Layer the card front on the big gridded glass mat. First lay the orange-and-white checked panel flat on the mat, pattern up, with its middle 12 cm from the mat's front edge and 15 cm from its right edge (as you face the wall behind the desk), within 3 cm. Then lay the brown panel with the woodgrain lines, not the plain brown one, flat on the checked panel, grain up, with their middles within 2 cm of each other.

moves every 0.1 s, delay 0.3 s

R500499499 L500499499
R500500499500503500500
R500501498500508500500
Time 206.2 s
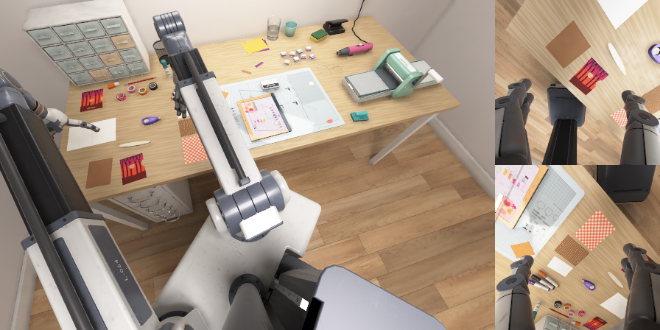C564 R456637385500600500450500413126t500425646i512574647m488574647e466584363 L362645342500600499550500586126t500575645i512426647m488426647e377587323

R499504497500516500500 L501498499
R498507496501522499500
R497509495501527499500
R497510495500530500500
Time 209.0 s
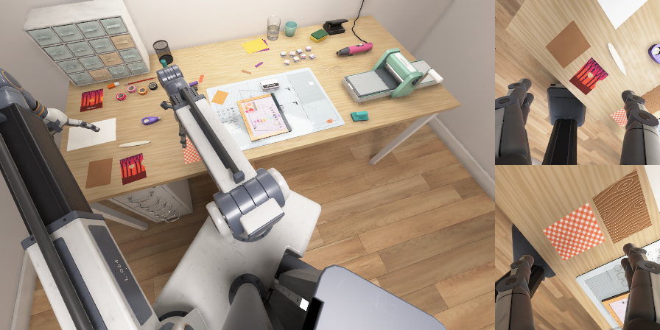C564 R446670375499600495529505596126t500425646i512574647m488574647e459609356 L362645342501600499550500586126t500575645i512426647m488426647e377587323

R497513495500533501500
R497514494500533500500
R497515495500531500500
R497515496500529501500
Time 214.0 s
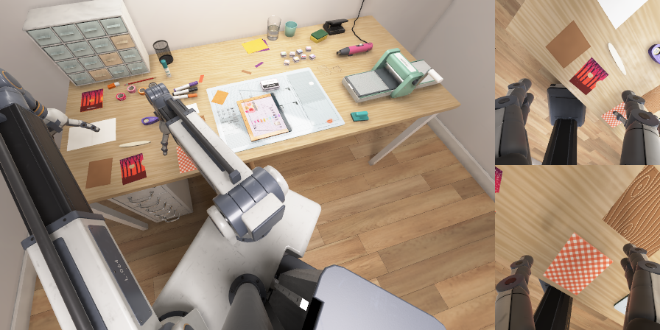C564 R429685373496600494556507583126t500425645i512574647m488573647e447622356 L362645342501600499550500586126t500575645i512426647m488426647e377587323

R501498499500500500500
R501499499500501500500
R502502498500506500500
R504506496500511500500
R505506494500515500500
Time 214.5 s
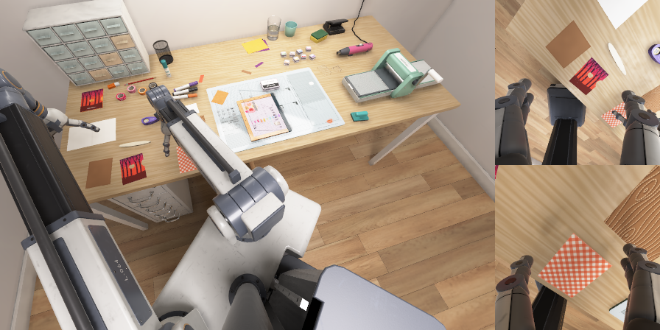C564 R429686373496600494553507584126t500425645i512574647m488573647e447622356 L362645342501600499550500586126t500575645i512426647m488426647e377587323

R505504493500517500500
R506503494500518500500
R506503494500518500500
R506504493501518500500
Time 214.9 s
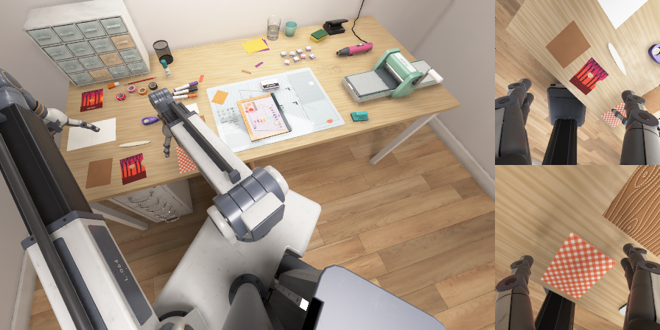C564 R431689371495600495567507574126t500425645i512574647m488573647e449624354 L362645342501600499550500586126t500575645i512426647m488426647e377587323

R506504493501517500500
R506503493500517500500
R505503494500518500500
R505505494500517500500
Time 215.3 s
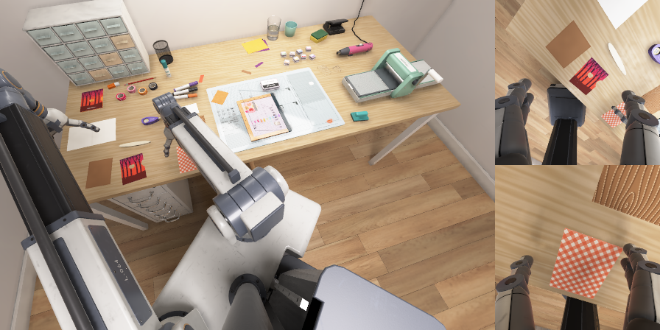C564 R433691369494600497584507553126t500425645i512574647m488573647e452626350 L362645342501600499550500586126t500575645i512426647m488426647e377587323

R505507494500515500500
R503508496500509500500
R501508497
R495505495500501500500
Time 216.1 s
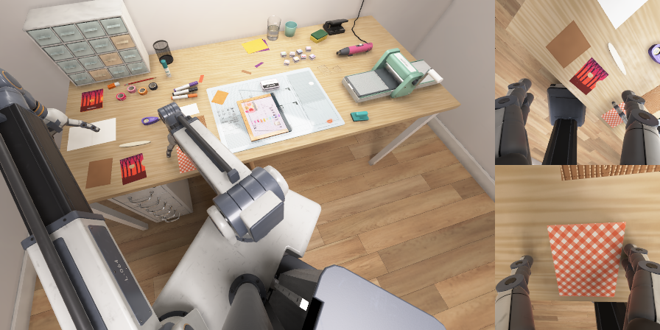C564 R434696365494600499597506525126t500425645i512576646m488576646e452630345 L362645342501600499550500586126t500575645i512426647m488426647e377587323

R476499477499500503500m500496502
R475499477i500496502
R475500477i500495502
R475500478499499502500i500494502m500495502
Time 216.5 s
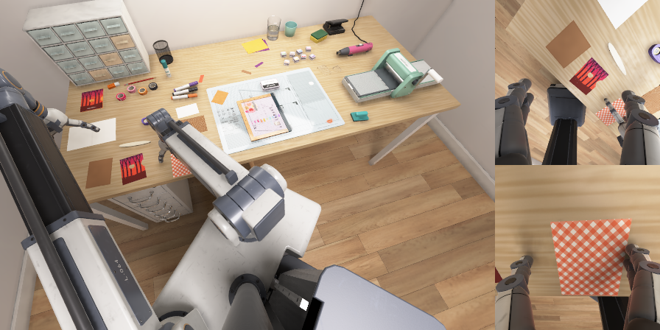C564 R425696357493600498597507524126t500425645i512577646m488576646e445629339 L362645342501600499550500586126t500575645i512426647m488426647e377587323

R477499479499499503500
R480500482i500494502m500494502
R485499486
R491496491
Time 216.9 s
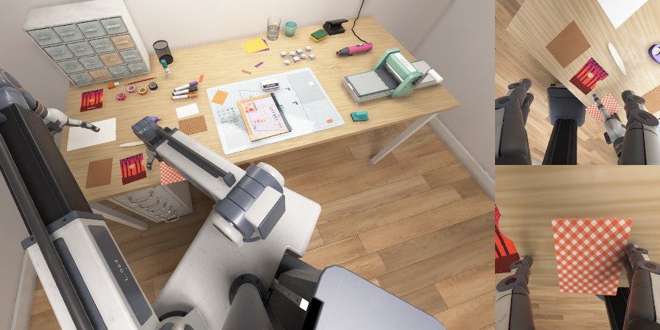C564 R414695348492600498597508525126t500425645i512575646m488576646e437629333 L362645342501600499550500586126t500575645i512426647m488426647e377587323

R497493496
R500493499
Ri500502499m500502499
Ri500503499m500503499
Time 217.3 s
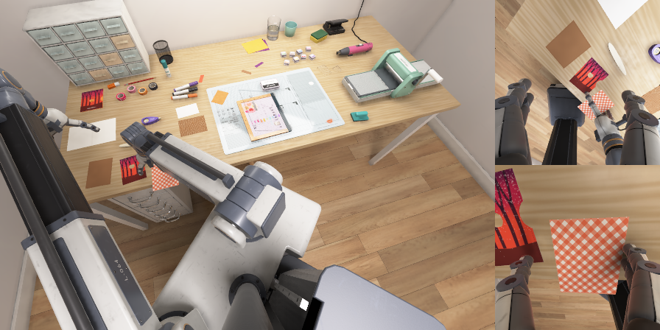C564 R409694344491600498596509525126t500425645i512571647m488571647e434628330 L362645342501600499550500586126t500575645i512426647m488426647e377587323

hold
R500499498t500504500i500497499m500497499
R498498491501497499500t500503501i500498500m500498500
R496497483501493497500t500507503i500495502m500495502
R496499478502487494500t500504500i500496500m500496500
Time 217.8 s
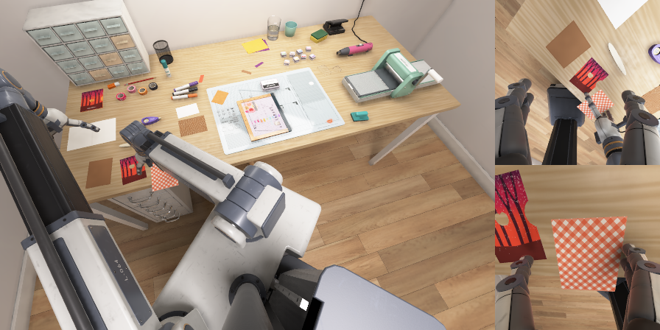C564 R409693344490599497596510525126t500425646i512573647m488573647e435628330 L362645342501600499550500586126t500575645i512426647m488426647e377587323

R497502477504482491500t500507499i500492499m500491499
R500504476506477489500t500507498i500491499m500491499
R502505477508474488500t500508499i500491499m500491499
R504506478510473487500t500508500i500491500m500496500
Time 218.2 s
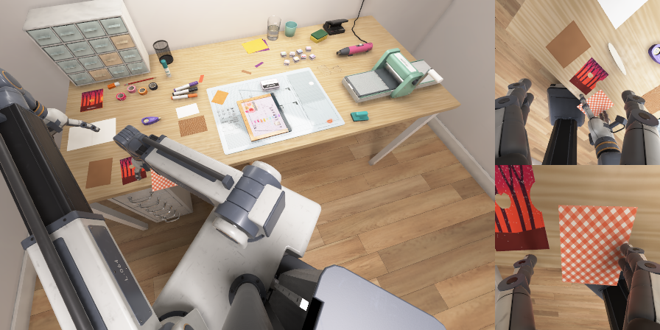C564 R407693337497600499592503538118t500432647i512567648m488567648e429628323 L362645342501600499550500586126t500575645i512426647m488426647e377587323

R505506481512472487500t500507500m500492500
R506507484515473487500t500507500m500490500
R506506487517475488500t500507500i500492500m500488500
R505506490518479490500t500507500i500489500m500489500
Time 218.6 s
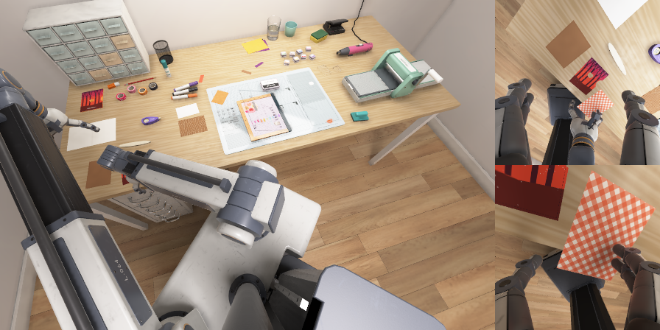C564 R408696327514598514570481569098t500441646i512556647m488558647e423631308 L362645342501600499550500586126t500575645i512426647m488426647e377587323

R503505494518483491500t500507500i500489500
R501504496518489492500t500507500i500489500m500495500
R499503498518494493500t500507500m500492500
R498503499517498494500t500507500i500490500m500489500
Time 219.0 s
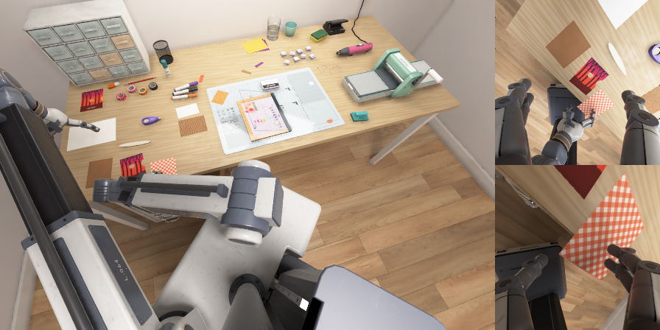C563 R406698322519590540539455581082t500448646i512549647m488547647e418636294 L358644340501600499548500587126t500575645i512426647m488426647e373586321

R498502499516500495500t500508500i500492500m500488500
R499500500514500496500t500509500i500489500m500489500
R500499501512500496500t500511500
R500498501508500497500t500512500i500493500m500495500
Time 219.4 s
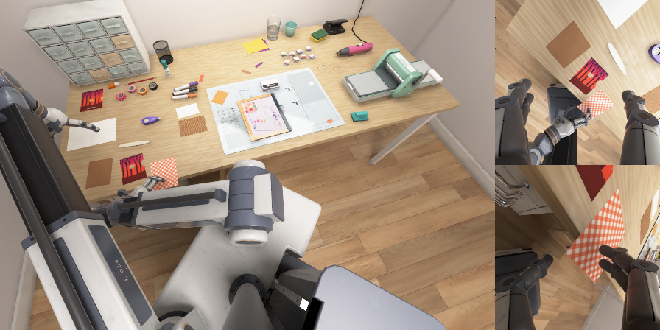C564 R410700323524573564526432569065t500456646i512538647m488538647e419646284 L362645342501600499550500586126t500575645i512426647m488426647e377587323

R500497500506500498500t500513500i500491500m500491500
R500495501t500513500i500489500m500489500
R500495501t500514500m500487500
R501495502t500508499m500495499
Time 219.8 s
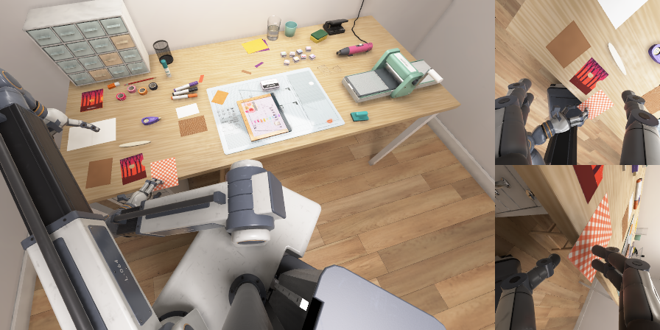C564 R409700324528559576521419555040t500470646i512527647m488527647e415654278 L362645342501600499550500586126t500575645i512426647m488426647e377587323

R501496502t500506498i500495499m500496499
Rt500504500i500496500m500496500
Rt500505500i500494499
R501499500i500495500m500496500
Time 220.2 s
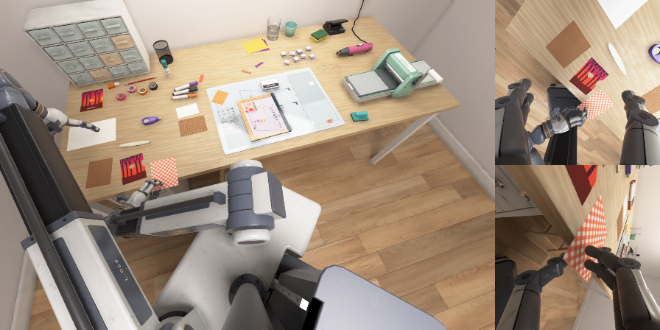C563 R405698323527557577519418554016t500483646i512517647m488516646e412652277 L358644340501600499548500587126t500575645i512426647m488426647e373586321

Rt500505500i500495500m500495500
Rt500505500i500495500m500495500
Rt500505500i500495500m500495500
Rt500501500i500499500m500499500
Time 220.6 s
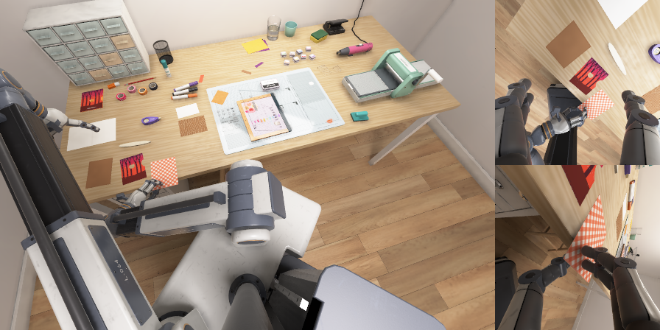C563 R406698324527557577519418554007t500488645i512512646m488512647e412652277 L358644340501600499548500587126t500575645i512426647m488426647e373586321

Rt500506497i500495498m500495498
Rt500511494i500491496m500491496
R500497500t500515492i500488494m500488494
R500490500
R501482502i500488495m500488495
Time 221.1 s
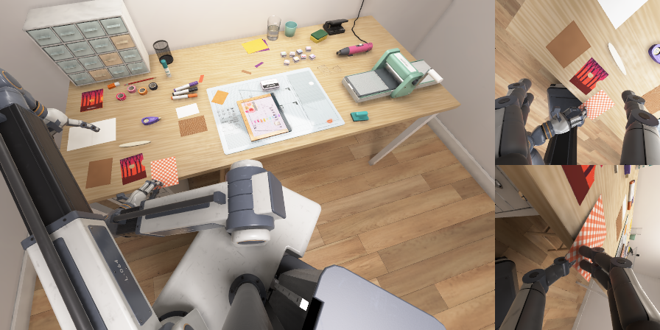C563 R406698324527557577519418554001t500491646i512510647m488510647e412652277 L358644340501600499548500587126t500575645i512426647m488426647e373586321

R501475506
R500470511
R500471514
R501476515
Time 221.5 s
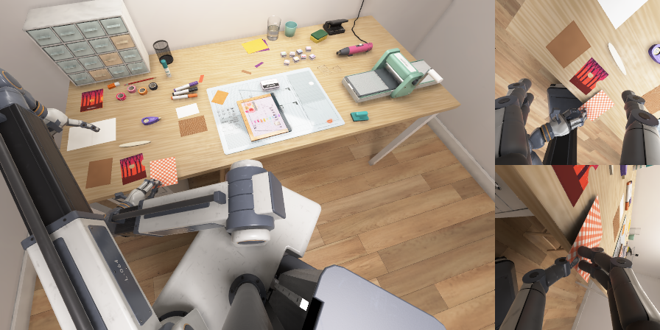C563 R405693324527557577519418554000t500493644i512508646m488508646e413647278 L358644340501600499548500587126t500575645i512426647m488426647e373586321

R501486509
R500494503
hold
hold
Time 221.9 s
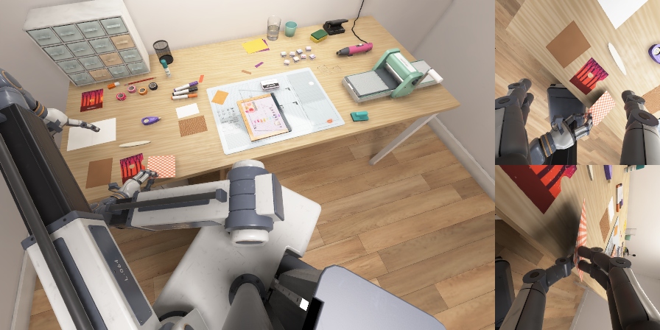C564 R410683332529558576520418554000t500494644i512507646m488507646e416639284 L362645342501600499550500586126t500575645i512426647m488426647e377587323

R501490510
R502479522
R504471535
R506468544500500500500t500510495i500489495
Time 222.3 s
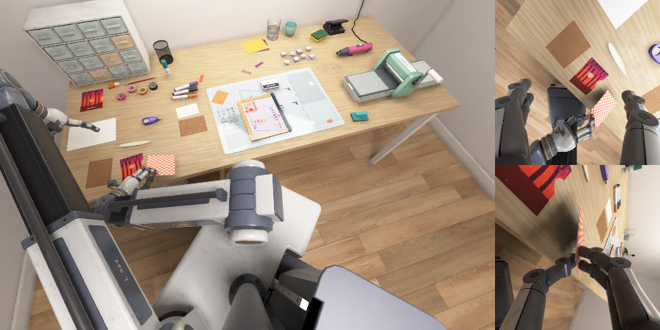C563 R405681331527557577519418554000t500494644i512507646m488507646e413639283 L358644340501600499548500587126t500575645i512426647m488426647e373586321

R509469551
R512471554500500500500
R515474554
R518476554
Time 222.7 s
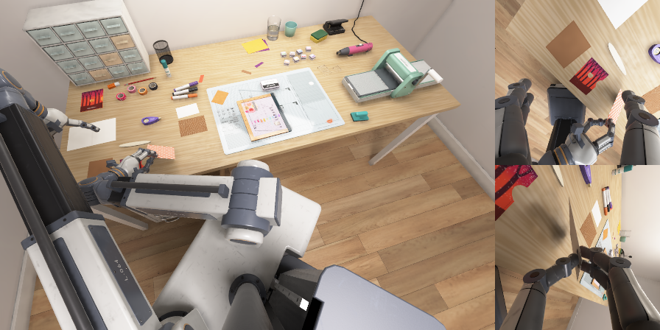C563 R408668350527558577519418555000t500495643i512507646m488507646e416628298 L358644340501600499548500587126t500575645i512426647m488426647e373586321

R522478554
R526479553500499500500
R529481551
R532483550
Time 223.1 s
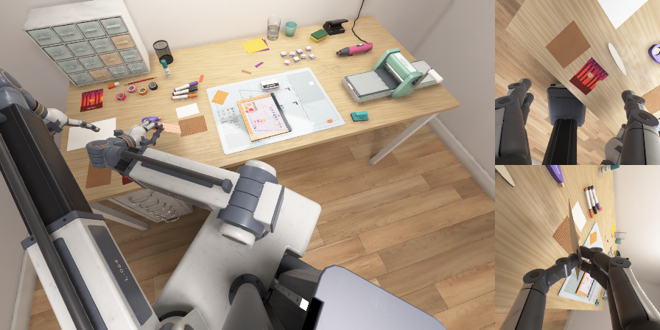C564 R420658375529558576521419555000t500495643i512507646m488507646e425620318 L362645342501600499550500586126t500575645i512426647m488426647e377587323

R535485549
R539486547t500509496m500489495
R542487544500500500500
R544488541
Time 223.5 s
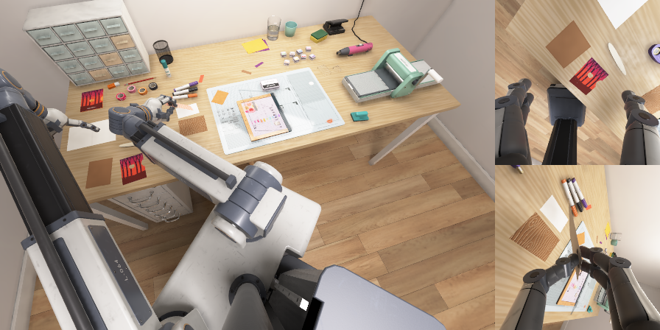C564 R434651397529559576520419555000t500495643i512507646m488507646e437615335 L362645342501600499550500586126t500575645i512426647m488426647e377587323

R547489539
R549490537500499501500
R552491533
R554491530
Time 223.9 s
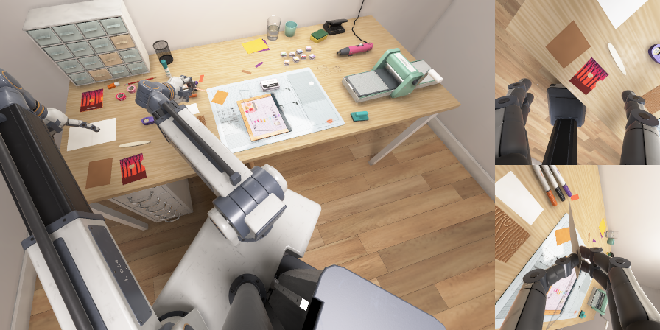C564 R453647415529559575520419556000t500495644i512507646m488507646e451611349 L362645342501600499550500586126t500575645i512426647m488426647e377587323

R556492526
R557494523
R558495520500500500500
R560495516
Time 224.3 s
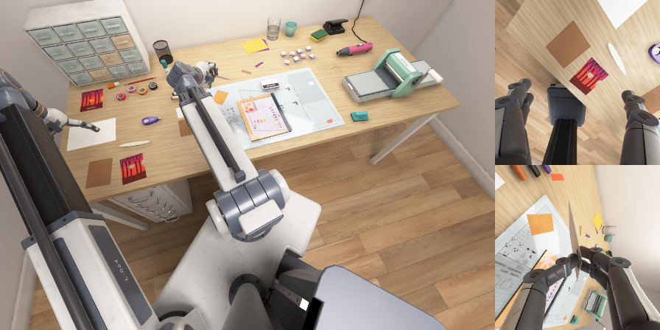C564 R477644428527560575521420556000t500495644i512507646m488507646e470608359 L362645342501600499550500586126t500575645i512426647m488426647e377587323

R561496512500500500500
R562497508
R562499505500500500500
R562500501
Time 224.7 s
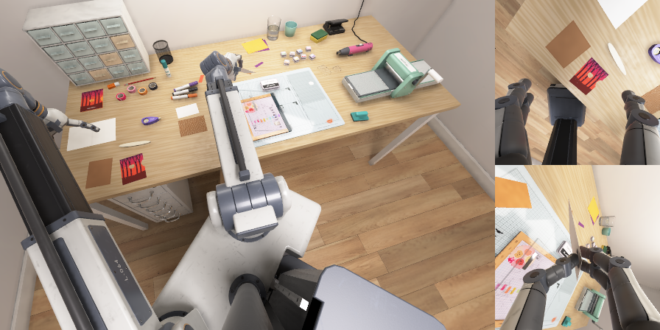C564 R499642435527560575521420557000t500495644i512507646m488507646e485607363 L362645342501600499550500586126t500575645i512426647m488426647e376587323

R562501497
R562503493500500500500
R561505489
R560507486499500500500
